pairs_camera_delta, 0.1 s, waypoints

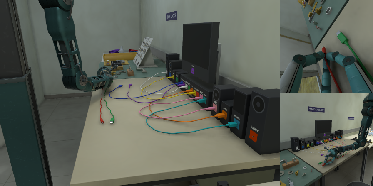R -251 -92 1411, -21 21 96, 16 97 -18, 4, tips 0 -14 152, 7 4 153, -7 4 153. Base. Camera 1210, -3 -95 -30

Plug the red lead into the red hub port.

position x=+2 y=-13 z=-4 grip=-1 thumb thumb_x=+0 thumb_y=+0 thumb_z=+1 index index_x=+0 index_y=+0 index_z=+0 middle middle_x=+1 middle_y=+0 middle_z=+0 | base forward=+0 left=+0 turn_left=+0.0
